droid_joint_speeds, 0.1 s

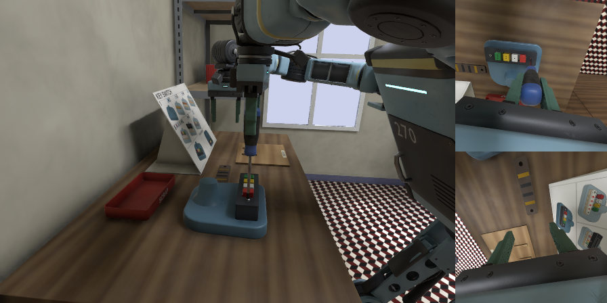R joints 120 40 -84 83 -88 99 -47, 575 -257 183, -1 0 -100, 100 0 -1, 66. L joints 139 26 -98 97 111 -90 61, 486 96 239, -1 0 -100, 14 99 -1, 29. Torso joints 410. Base. Camera 487 644 364, 8 -95 -31, -100 -9 2

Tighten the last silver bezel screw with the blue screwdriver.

[0.01, -0.01, 0.00, -0.01, 0.00, 0.00, 0.00, 0.40, 0.15, -0.02, -0.18, -0.01, 0.12, 0.13, 1.76, 1.00, -0.002, 0.000, 0.000, 0.00]
